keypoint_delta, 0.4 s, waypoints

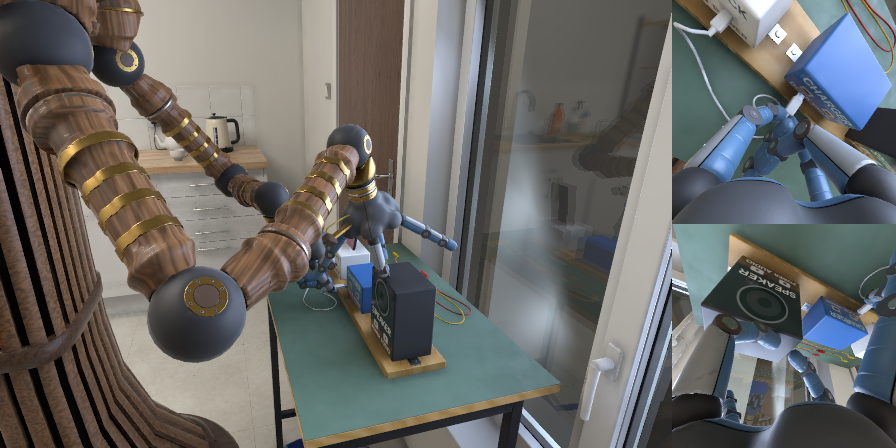R 104 387 823, 29 94 18, 4 -20 98, 22, tips 0 -19 161, 146 0 157, 0 22 163, -146 0 158. L -19 511 971, 46 87 16, 85 -48 21, 0, tips 0 -33 117, 10 1 179, 0 6 155, -10 2 180. Base. Camera 1369, 0 33 94, 100 0 0

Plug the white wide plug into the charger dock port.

R499505500501502495501498511t500492507i500500501m500500500r501500500 L505502496502496507503497508t500499504i484499490m500510492r514501492 B500500500
